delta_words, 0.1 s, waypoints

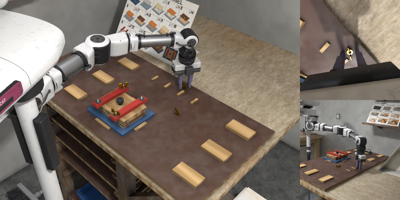R 151 931 1244, -1 100 -1, 96 1 27, 30. Base. Camera 1837, 0 63 77, 100 0 0

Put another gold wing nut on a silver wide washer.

R down 2 away 1 tipaway 0 B500500500
